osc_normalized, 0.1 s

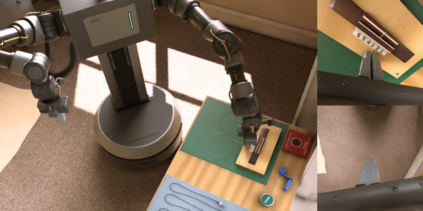R 420 -300 1035, 0 0 -100, 34 94 0, 0. L 670 381 808, 2 0 -100, 93 -36 2, 1. Camera 1334 -68 2315, -54 9 -84, 31 95 -10

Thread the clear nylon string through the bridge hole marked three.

[0.000, 0.000, 0.000, 0.000, 0.000, 0.000, 1.00, -0.001, -0.002, -0.001, 0.000, 0.000, 0.000, 0.90]
